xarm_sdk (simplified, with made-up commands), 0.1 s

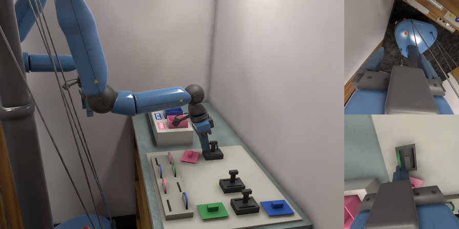R 511 -289 46, 25 -6 -97, -25 -97 0, 3. L 165 209 64, 0 0 -100, 0 -100 0, 94. Base. Camera -62 -1143 617, 41 82 -40, 90 -44 2
right.set_servo_cartesian([511.2, -288.8, 46.5, -180.0, -15.0, -14.2])
right.set_gripper_position(29)
left.set_servo_cartesian([165.0, 209.5, 64.3, 180.0, -0.1, 0.1])
left.set_gripper_position(850)
base.move(0.0, 0.0, 0.0)

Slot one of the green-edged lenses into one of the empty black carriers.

right.set_servo_cartesian([511.2, -289.0, 46.2, -180.0, -15.0, -14.3])
right.set_gripper_position(164)
left.set_servo_cartesian([165.1, 209.4, 64.3, 180.0, -0.1, 0.1])
